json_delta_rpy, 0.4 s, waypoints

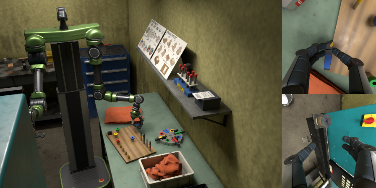R 777 -342 368, 67 -7 -74, 74 -7 67, 70, tips 0 -44 146, 12 43 147, -12 43 147. L 299 481 75, 15 17 -97, 22 -97 -14, 14, tips 0 16 144, 12 -15 147, -12 -15 147. Base. Camera 2133 -184 1386, -83 31 -46, 36 93 -1

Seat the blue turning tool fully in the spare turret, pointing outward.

{"right": {"position": {"x": -0.3, "y": 0.0, "z": -0.1}, "grip": 0.56, "thumb": {"thumb_x": 0.0, "thumb_y": -1.8, "thumb_z": -0.2}, "index": {"index_x": 0.0, "index_y": 1.2, "index_z": 0.1}, "middle": {"middle_x": 0.0, "middle_y": 1.2, "middle_z": 0.1}}, "left": {"position": {"x": 13.8, "y": 58.2, "z": 0.3}, "rotation": {"roll": 7.8, "pitch": 12.4, "yaw": -50.0}, "grip": 0.00, "thumb": {"thumb_x": 0.0, "thumb_y": -24.0, "thumb_z": -12.1}, "index": {"index_x": 0.0, "index_y": 22.0, "index_z": -9.9}, "middle": {"middle_x": 0.0, "middle_y": 20.3, "middle_z": -9.2}}, "base": {"forward": -0.1, "left": 0.1, "turn_left": 0.0}}
